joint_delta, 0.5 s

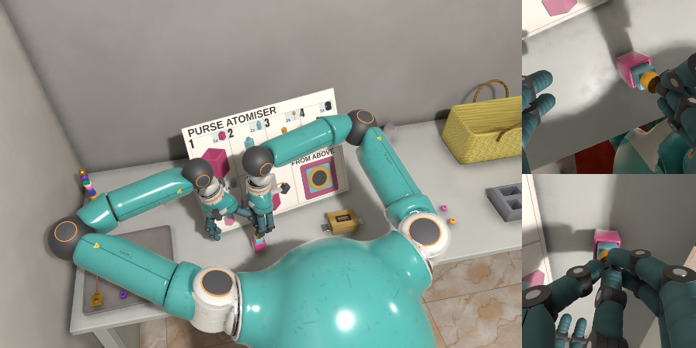R joints 130 31 -68 110 107 -93 -81, 332 73 98, -6 2 -100, -98 -18 6, 4, tips 0 -12 145, 12 7 145, -12 12 147. L joints 113 86 -63 136 -64 76 -32, 349 134 87, -10 -30 -95, -31 -90 32, 102, tips 0 62 145, 12 -57 147, -12 -58 147. Torso joints 328. Base. Camera -322 236 1034, 66 -17 -73, -28 -96 -3

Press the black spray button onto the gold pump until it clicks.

R499498498498498501499496t500504499i500501500m500492497 L490498492506481497504487t500493501i500500500m500500500 B500500500
